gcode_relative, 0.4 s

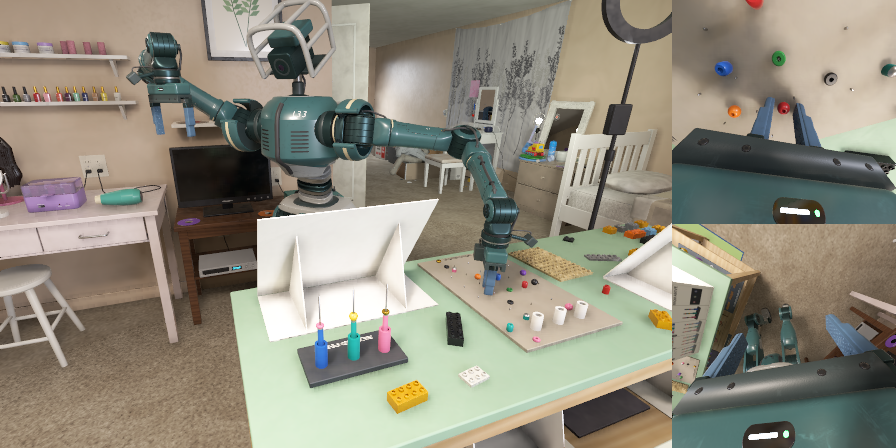R 377 -177 404, 0 0 -100, 0 -100 0, 110. L 159 647 23, 0 0 -100, 98 20 0, 28. Base. Camera 1072 675 504, -83 -43 -35, -46 89 -1

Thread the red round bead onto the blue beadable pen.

T2 G91 G1 X0.4 Y0.0 Z0.6 A0.0 B0.0 C0.0 S0.0
